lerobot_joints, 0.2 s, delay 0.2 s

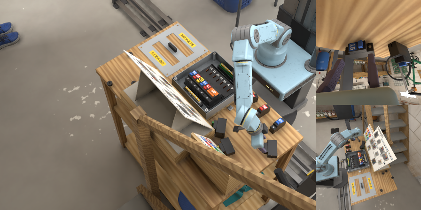R joints -9 48 39 83 -18 72 -120, 494 368 55, -36 34 -87, -67 -74 -1, 54. Torso joints 451. Base. Camera 1255 812 1613, -27 -47 -84, -81 59 -6
{"j1.pos": -8.7, "j2.pos": 47.8, "j3.pos": 38.9, "j4.pos": 83.2, "j5.pos": -18.1, "j6.pos": 71.5, "j7.pos": -120.2, "grip.pos": 75, "t1.pos": 451.3, "forward.pos": 0.0, "left.pos": 0.0, "turn_left.pos": 0.0}

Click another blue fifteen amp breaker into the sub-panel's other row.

{"j1.pos": -9.2, "j2.pos": 48.4, "j3.pos": 38.2, "j4.pos": 84.2, "j5.pos": -17.2, "j6.pos": 69.5, "j7.pos": -119.8, "grip.pos": 75, "t1.pos": 451.0, "forward.pos": 0.0, "left.pos": -0.2, "turn_left.pos": 0.0}
